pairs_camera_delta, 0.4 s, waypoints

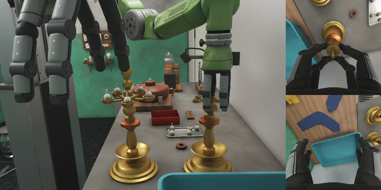R -66 -26 292, 6 96 27, 31 -27 91, 126, tips 18 -74 147, 18 74 147, -18 74 147, -18 -74 147. L 186 27 646, 6 96 26, 39 -27 88, 23, tips 18 19 145, 18 -21 145, -18 -4 145, -18 4 145. Base. Camera 391, -6 -96 -27

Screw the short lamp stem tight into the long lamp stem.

R: position x=+0 y=+0 z=+0 | L: position x=-3 y=+1 z=-4 rotation rx=+0.8 ry=+13.2 rz=+3.7 grip=-15 thumb thumb_x=+0 thumb_y=-42 thumb_z=-29 index index_x=+0 index_y=+57 index_z=-48 middle middle_x=+0 middle_y=+52 middle_z=-56 ring ring_x=+0 ring_y=-52 ring_z=-57 | base forward=+0 left=+0 turn_left=+0.0
